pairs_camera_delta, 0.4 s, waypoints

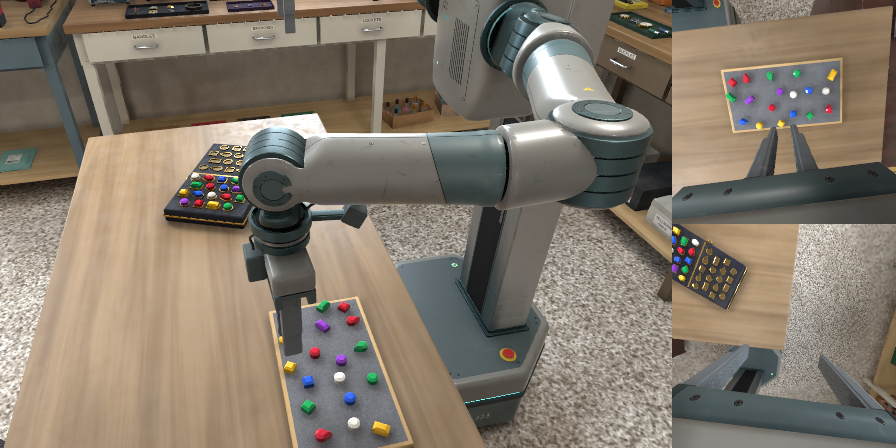R -121 -498 1273, 0 80 60, -21 -59 78, 128. L -62 150 699, 0 80 60, 28 58 -77, 24. Base. Camera 629, 0 -80 -60

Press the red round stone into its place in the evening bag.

R: position x=+1 y=+0 z=+0 rotation rx=-0.1 ry=+0.0 rz=+0.0 | L: position x=+31 y=+17 z=+53 rotation rx=+0.1 ry=+0.1 rz=+0.0 | base forward=+0 left=+0 turn_left=+0.0
